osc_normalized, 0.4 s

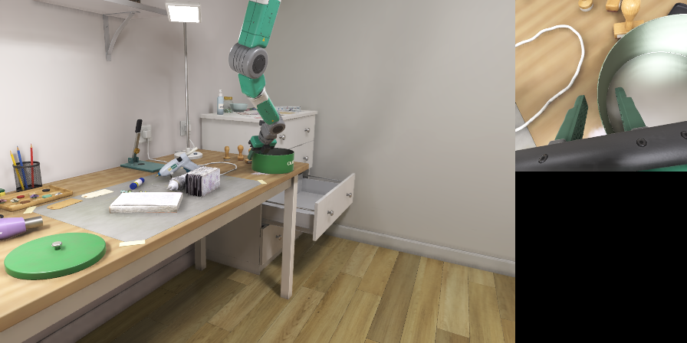R 308 259 818, 32 58 -75, 87 -49 -1, 40. Base. Camera -1084 -506 1143, 85 46 -24, 48 -88 2

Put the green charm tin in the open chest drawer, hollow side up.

[0.000, 0.001, 0.006, 0.000, 0.000, 0.000, 1.00, 0.000, 0.000, 0.000]
